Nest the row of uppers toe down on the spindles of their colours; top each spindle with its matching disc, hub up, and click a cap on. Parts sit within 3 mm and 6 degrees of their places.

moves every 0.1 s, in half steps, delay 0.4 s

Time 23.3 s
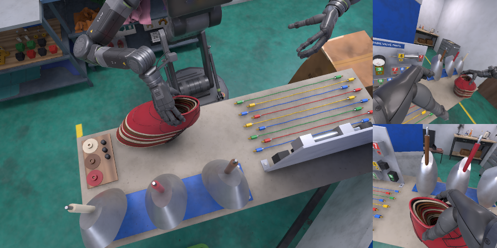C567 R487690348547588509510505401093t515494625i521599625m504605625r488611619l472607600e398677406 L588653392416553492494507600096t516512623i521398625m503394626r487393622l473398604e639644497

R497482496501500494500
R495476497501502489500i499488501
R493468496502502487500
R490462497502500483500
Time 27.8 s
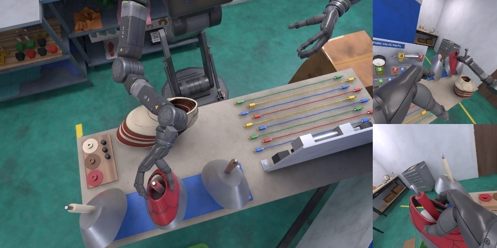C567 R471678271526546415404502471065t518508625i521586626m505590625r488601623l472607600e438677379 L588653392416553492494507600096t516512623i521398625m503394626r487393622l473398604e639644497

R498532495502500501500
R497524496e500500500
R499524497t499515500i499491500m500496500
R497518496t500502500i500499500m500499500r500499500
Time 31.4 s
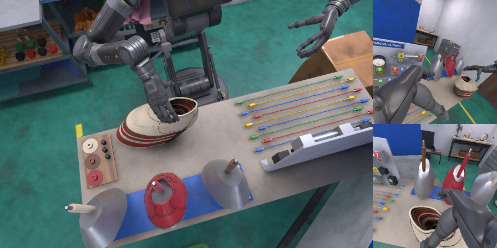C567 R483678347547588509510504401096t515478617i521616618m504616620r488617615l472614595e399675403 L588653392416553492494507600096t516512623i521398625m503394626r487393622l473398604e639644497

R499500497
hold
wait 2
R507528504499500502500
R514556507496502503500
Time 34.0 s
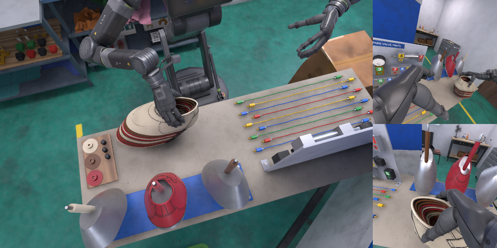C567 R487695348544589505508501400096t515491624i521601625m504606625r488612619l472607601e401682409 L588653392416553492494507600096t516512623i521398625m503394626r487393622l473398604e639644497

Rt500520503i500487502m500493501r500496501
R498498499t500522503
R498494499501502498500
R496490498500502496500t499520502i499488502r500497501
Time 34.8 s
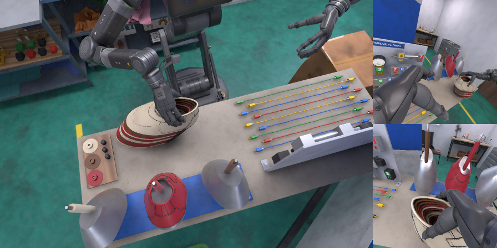C567 R487694348545589505508502400092t515496625i521600625m505606625r488610620l472606601e400682409 L588653392416553492494507600096t516512623i521398625m503394626r487393622l473398604e639644497

R490454497503502481500
R486450497502500479500
R483448498503500477500i500488502m501494501r500498501l500499501
R481448497501500476500
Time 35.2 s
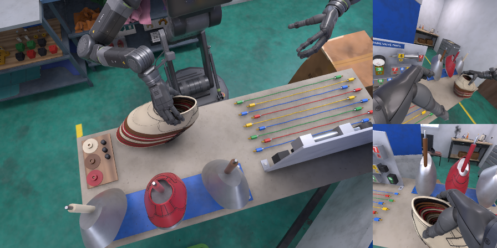C567 R486688348553585505508501400089t515497625i521599626m504605625r488609620l472605602e398681410 L588653392416553492494507600096t516512623i521398625m503394626r487393622l473398604e639644497

R477454497503500477500
R475464496501500480500r500497501l500501500
R483478498502500487500
R494490499i500489501r500496501
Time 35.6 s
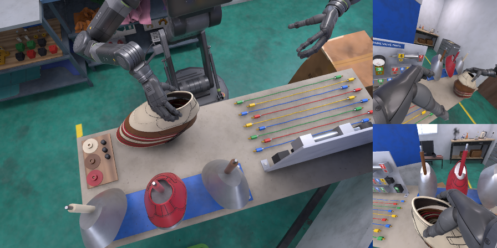C567 R483678348565575506508501400086t514499626i521597626m504603626r488608621l472604603e395679413 L588653392416553492494507600096t516512623i521398625m503394626r487393622l473398604e639644497

Ri500489501m500495500l500498501
hold
Rt501516501l499498501
Ri500490501l499499501
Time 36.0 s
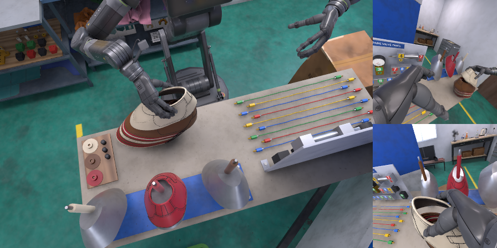C567 R480673348572569507508502400083t514501626i521596626m505602626r488606622l473603603e393678416 L588653392416553492494507600096t516512623i521398625m503394626r487393622l473398604e639644497

Rt501516500l499499501
R502500501t501516500m500497500
Ri500489500m500496500
Rt501516500
Ri500489500m500495500r500499500
Rt502517500i500488501l500499500
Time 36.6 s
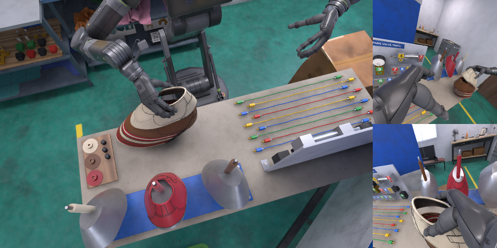C567 R480673348572569507508502400080t514502626i521595626m505600626r488604622l472600605e393678416 L588653392416553492494507600096t516512623i521398625m503394626r487393622l473398604e639644497

Rm500495500r500499500
R489486495500504491500t502519499i500487500r500499500l500499501
R470464488502510479500t502520499m499495500r500498500l499498501
R448442479503516463500t501520499i499487500l499499500
R426424470501522453500t501520498i499485500m500493500l499501499
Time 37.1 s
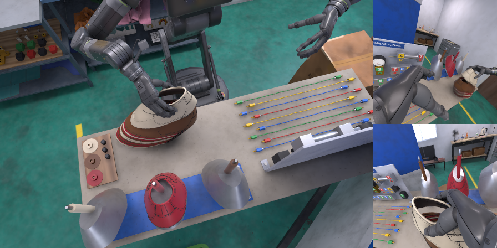C567 R480673348572569507508502400076t515503626i521592626m505598626r488603622l473598606e393678416 L588653392416553492494507600096t516512623i521398625m503394626r487393622l473398604e639644497

R412418456497528452500t501520498r500498500l500503499
R409420441495534462500i500484500m500493500l500494503
R410432424493540474500t502521498i500483500m500492500l500503499
R413440410492546485500t502521498i500482500m500492500r500498500l500501500
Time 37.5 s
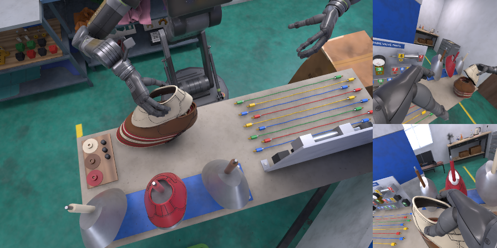C567 R472663344585552500499502400073t515506625i521592625m504597626r488601622l472597606e393682422 L588653392416553492494507600096t516512623i521398625m503394626r487393622l473398604e639644497

R416450400492550494500t502522498m500492500l500499500
R419454397491550500500l500499500
R418458395491550504500i500483499m500493499r500498500l500501499
R418462395491552509500l500491503
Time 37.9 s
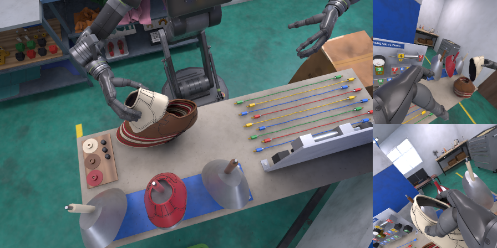C567 R454648329591533474473500404070t515508625i521590626m504595626r488599622l472599605e394683421 L588653392416553492494507600096t516512623i521398625m503394626r487393622l473398604e639644497

R419466393492554512500
R418468390491554513500i499486500m500496500r500498500
R423476390491554513500
R429484391493552514500t502524497i500483499m500494500
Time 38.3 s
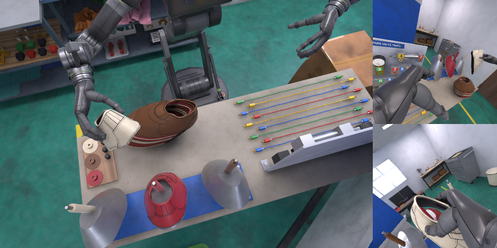C567 R437640308577532445443494418066t514508625i521588626m504592626r488597622l472596606e395678411 L588653392416553492494507600096t516512623i521398625m503394626r487393622l473398604e639644497

R443498395498548513500r500498500
R461514407503540508500
R483538413509532500500
R502564416516526495500t501523497r500498500
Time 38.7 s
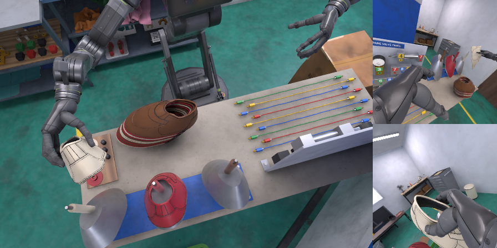C567 R420636285550534420419485443064t515509625i521587626m504591626r488595622l472589609e403674397 L588653392416553492494507600096t516512623i521398625m503394626r487393622l473398604e639644497

R512588421521524490500
R518606433521522488500
R518608451519518489500r500498500e557494470
R514598471515514492500e539500484
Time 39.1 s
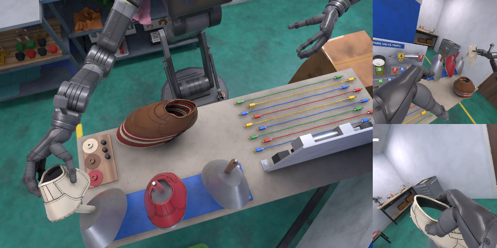C567 R414643267531539413409487462062t515510625i522586626m505590626r488593622l472588609e417671384 L588653392416553492494507600096t516512623i521398625m503394626r487393622l473398604e639644497

R507578486511510496500e525504495
R504562493
R503554495t502521497i499485499r500498500
R502548496
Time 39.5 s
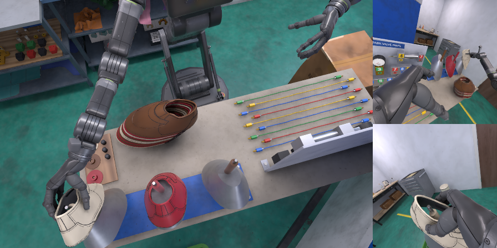C567 R417664256524548415404498472061t515511625i522585626m505589626r488591622l472588609e428670378 L588654392416553492494507600096t516512623i521398625m503394626r487393622l473398604e640644497

R502546496
R502546496
R503546495t498522497r500497500l500498501
R503546495t496525497r499498500
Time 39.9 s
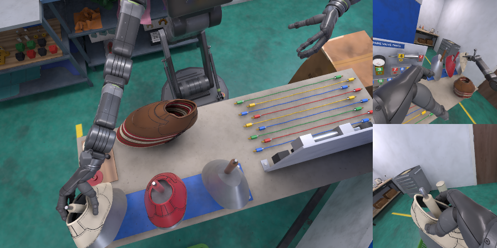C567 R417675255522549416403499474061t517511625i521586626m505589626r488591622l472588609e431671378 L588653392416553492494507600096t516512623i521398625m503394626r487393622l473398604e640644497

R502544492i500485499l501498501
R503544495
R503544495t499531497i499485499l500497501
R503534495m499493499r500497501l500499500
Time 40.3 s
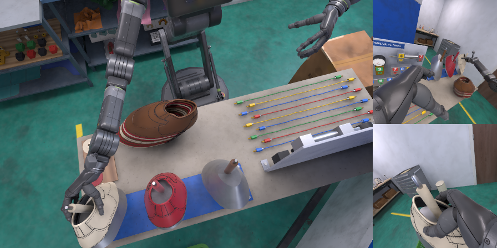C567 R418681254522549416403498474070t518504624i522587626m505591626r488593621l472591609e432672378 L588653393416553492495507600096t516512623i521398625m503394626r487393622l473398604e639644497

R503530495t499518500i499492500m500496500r500498500
R503528495t499501500i500499500m500499500r500499500l500499500
R503526495t498500500i500499500m500500501r499499500l500499500
Rt498501500i499500500m499500500r499500500l499500500
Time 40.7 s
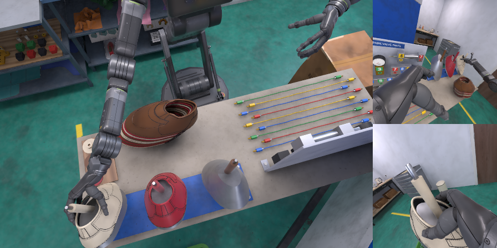C567 R418686253522549415404497474077t519499624i522589625m505593626r488596621l473594607e433673378 L588653393416553492494507600096t516512623i521398625m503394626r487393622l473398604e639644497

Rt497502500i499500500m499501500r499501500l499501500
Rt498502501i499501501m499501500r499502500l499502499
Rt496498500i499510500m499507500r499504501l499506497
Rt496493499i498515498m499513498r499512499l500509495
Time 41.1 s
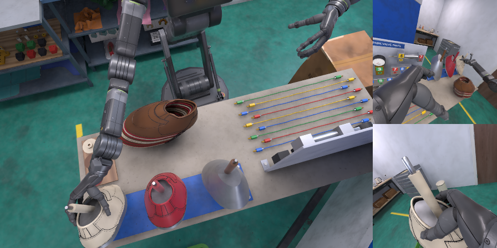C567 R417688253522549416404497474085t520493624i523591625m506596626r489598621l473595607e434673378 L588653392416553492494507600096t516512623i521398625m503394626r487393622l473398604e639644497

Rt495487495i498521493m498519494r499518494l500515491
Rt497484493i499516493m499519491r500516493l501510493
Rt499491495i500508495m500509495r500510494l500508494
Rt501497497m500500499r500501498
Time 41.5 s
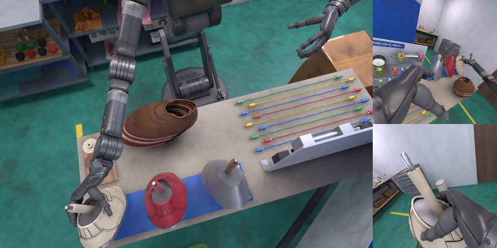C567 R418689253522550416403498474093t518492624i522599625m505601626r488603621l472599605e434673378 L588653392416553492494507600096t516512623i521398625m503394626r487393622l473398604e639644497

R498496504r500497501
R500488522505498507500m500497501
R504478551517494520500r500498501
R522470582527484527500e442542549
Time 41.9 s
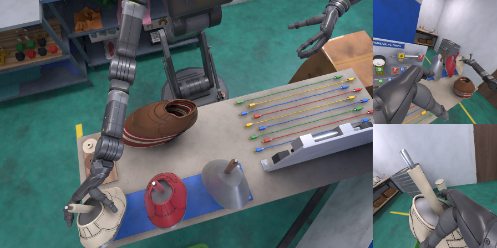C567 R418690253522550416403499474096t514477617i521616618m504619618r487621614l472613596e434673378 L588653392416553492494507600096t516512623i521398625m503394626r487393622l473398604e640644497

R545470607534474526500e432536556
R568478619536464522500e431528557
R580484618534458517500e439518550
R588490615530452515500e445512544
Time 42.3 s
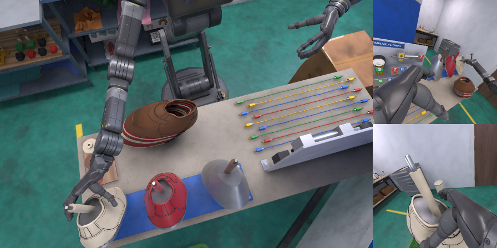C567 R419687261520560422405492470096t515478617i521616618m504617619r487617615l472613596e428678383 L588654392416553492495507600096t516512623i521398625m503394626r487393622l473398604e640644497

R590492612528448512500e452506539
R591494610524446510500e456502534
R591494610521446508500e461498530
R591496613519444507500
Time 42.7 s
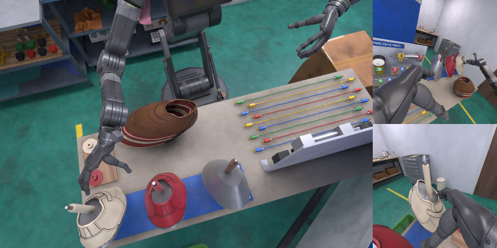C567 R434684285528578444417489445096t515478617i521616618m504616619r487617615l472613595e416683394 L588654392416553492494507600096t516512623i521398625m503394626r487393622l473398604e639644497

R590494612517444506500
R591494614514442507500
R589496613511442505500
R587498613508442502500
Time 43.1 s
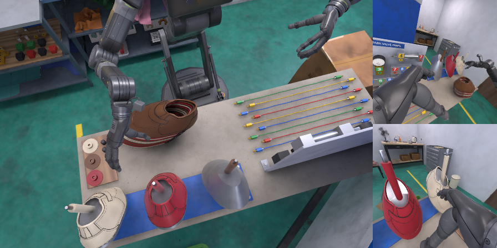C567 R452684307539586467443494418096t515478617i521616618m504616619r487617615l472613595e409683400 L588653392416553492495507600096t516512623i521398625m503394626r487393622l473398604e640644497

R585496612506442501500
R574496602504448500500
R559498583504458500500
R539498553503472499500
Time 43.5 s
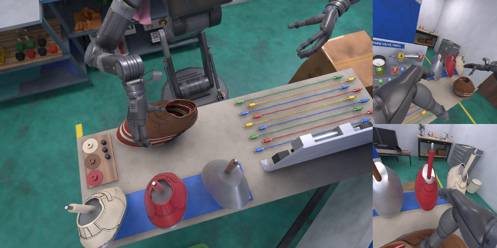C567 R470683330543590489478499403096t515478617i521616618m504616619r487617615l472613595e405683404 L588653392416553492495507600096t516512623i521398625m503394626r487393622l473398604e640644497

R517498524
R504498504
hold
hold
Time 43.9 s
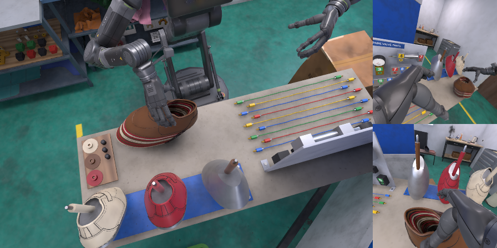C567 R482683347544590504506501400096t515478617i521616618m504616619r487617615l472613595e404684405 L588653392416553492494507600096t516512623i521398625m503394626r487393622l473398604e640644497

R506528501
R513554502497502501500
R516572504496502503500
R517564502496502503500
R513550502496502503500
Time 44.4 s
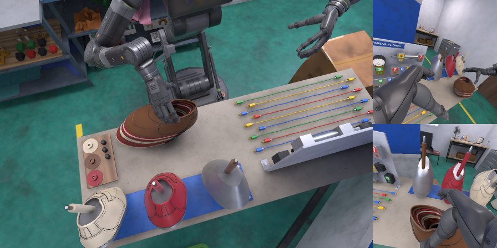C567 R483684348544590505508501400096t515478617i521616618m504616619r487617615l472613595e405685406 L588653392416553492494507600096t516512623i521398625m503394626r487393622l473398604e639644497

R508532502t500501501i500497502m500497502r500498502l500498502
R502516501t500504503i500495503m500495503r500495503l500496504
Ri500495503m500495503r500495503
Ri500495503m500495503r500494503l500496503
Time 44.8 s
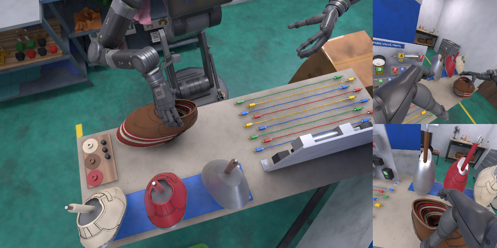C567 R487697348542591502507499400096t515478617i521616618m504616619r487617615l472613595e406690412 L588653392416553492494507600096t516512623i521398625m503394626r487393622l473398604e640644497

Rt500502501i500495503m500495503r500495503l500496503
Rt500504502i500495503m500495503r500498501l500496503
Rt500504503i500494503m500495502r500501499l500498501
Rt500504503i500495502m500495501
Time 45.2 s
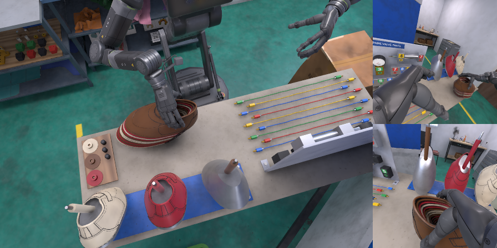C567 R487699349542591501506499400096t515481620i521611621m504611623r488612619l472609599e406691413 L588653392416553492494507600096t516512623i521398625m503394626r487393622l473398604e640644497

Rt500505502i500496501m500499500
Rt500506502i500496501l499500500
Ri500495500m500501500r500501500
Ri500495500
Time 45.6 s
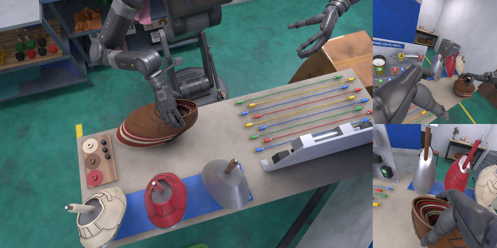C567 R487699348542591501506498400096t515485622i521604625m504606626r488611619l473606601e406691413 L588653392416553492494507600096t516512623i521398625m503394626r487393622l473398604e640644497

Rt500498499i500498500
Rt500505501i500498501m500498500r500499500l499498501
Rt500514503i500493502m500495500r500497501
Rt500515503i500492502l499498501
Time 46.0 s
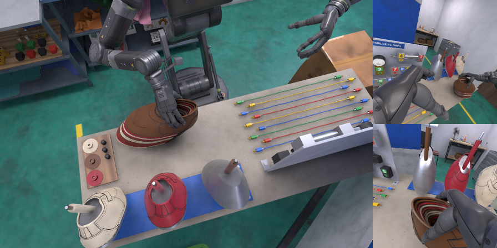C567 R487699348542591501507498400096t515490624i521599625m504606625r488613618l473606601e406691413 L588653392416553492494507600096t516512623i521398625m503394626r487393622l473398604e640644497

Rt500514503m500496501l499498502
R499496502501502498500t500518504i500489501m500493501
R497492501502502496500t499519503i500488500m500492500r500499500
R497484501502502492500t500519503i499487501m500491500l499500500
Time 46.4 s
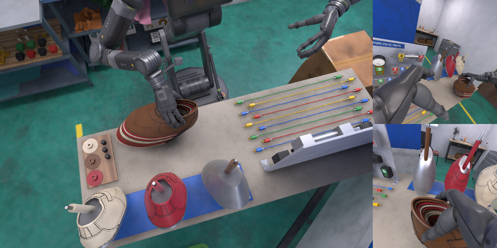C567 R487698348542591501507498400093t516492624i521598626m504604625r488610619l473604602e406691413 L588653392416553492494507600096t516512623i521398625m503394626r487393622l473398604e640644497

R496476500501500489500i499486501l499501500
R494468499500500487500
R492460498501500485500l500499501
R491454500501502480500
R489448499502502479500l500498501
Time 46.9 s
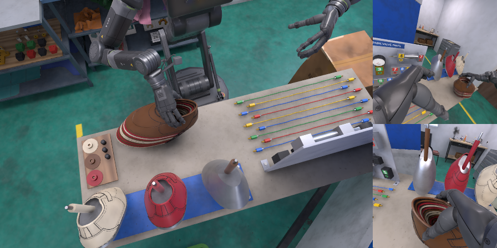C567 R487697348545589502506499400092t514494625i521598625m504604625r488609619l473605602e405690413 L588653392416553492494507600096t516512623i521398625m503394626r487393622l473398604e640644497

R485446499501500476500l499500500e481488511
R483446498502500474500t501517502i500486501m500492501
R479454498503500477500
R476464499504500479500
